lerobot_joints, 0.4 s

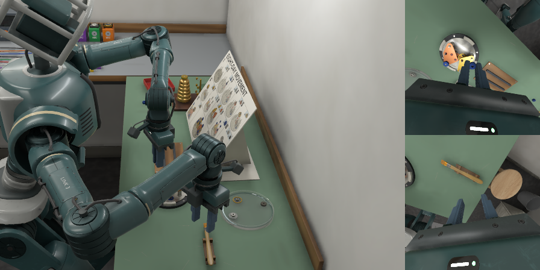R joints 95 75 -84 110 -85 100 1, 400 -369 141, 0 0 -100, 56 -83 0, 40. L joints 103 4 -97 105 102 -81 116, 325 -63 103, 0 1 -100, -30 95 1, 14. Torso joints 331. Base. Camera 202 -1179 935, 18 82 -55, 98 -19 5
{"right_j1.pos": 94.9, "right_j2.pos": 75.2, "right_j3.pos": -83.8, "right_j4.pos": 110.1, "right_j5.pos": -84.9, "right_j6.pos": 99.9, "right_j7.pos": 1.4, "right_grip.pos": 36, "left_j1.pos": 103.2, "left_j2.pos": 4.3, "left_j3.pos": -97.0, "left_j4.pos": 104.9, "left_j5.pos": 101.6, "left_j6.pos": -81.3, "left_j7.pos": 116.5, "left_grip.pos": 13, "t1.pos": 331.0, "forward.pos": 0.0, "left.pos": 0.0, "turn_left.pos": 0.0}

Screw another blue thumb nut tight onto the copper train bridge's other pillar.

{"right_j1.pos": 94.9, "right_j2.pos": 75.2, "right_j3.pos": -83.8, "right_j4.pos": 110.1, "right_j5.pos": -84.9, "right_j6.pos": 99.9, "right_j7.pos": 1.4, "right_grip.pos": 36, "left_j1.pos": 101.2, "left_j2.pos": -8.0, "left_j3.pos": -99.3, "left_j4.pos": 92.2, "left_j5.pos": 100.7, "left_j6.pos": -78.8, "left_j7.pos": 136.9, "left_grip.pos": 6, "t1.pos": 330.7, "forward.pos": 0.0, "left.pos": 0.2, "turn_left.pos": 0.0}
